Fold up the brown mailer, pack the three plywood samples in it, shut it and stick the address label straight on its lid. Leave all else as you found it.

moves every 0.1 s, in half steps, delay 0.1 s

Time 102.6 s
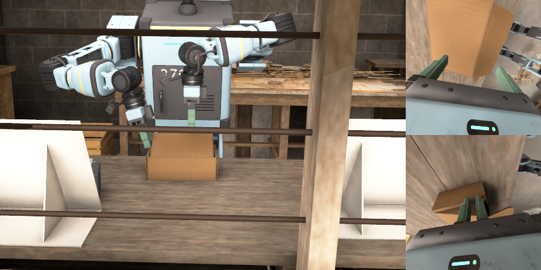C515 R460606605530595499504500600012e378556646 L492589607500600508500492600110e562516632

R497528503 L496522526467498499500
L496532526458498498500
L496534512463500500500
L498530494475502502500
L499518477487500501500e491498499
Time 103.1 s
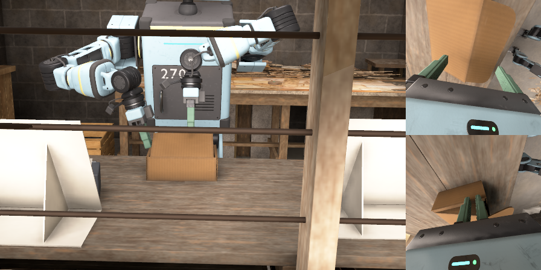C515 R460606605531595498504500600012e378557646 L492596612500597476499524597110e562512633

L501508467494500500500
L501500467
L501502476499500498500
L499500483
hold
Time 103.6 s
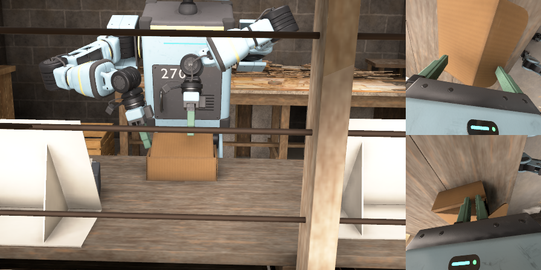C515 R460606604531595498504500600012e378556646 L492597606500596471499529596110e560513633

hold
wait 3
L500502494
hold
hold
hold
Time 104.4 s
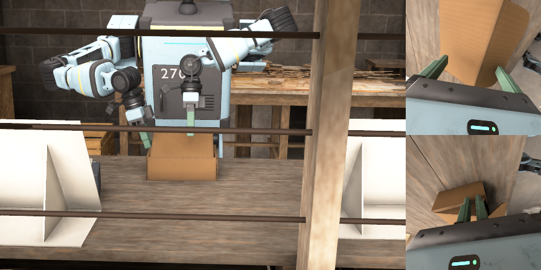C515 R460606604531595498504500600012e378556646 L492597605500596471499529596110e560513633

L499496518
L501490539
L501496543
L499508535
L499516518
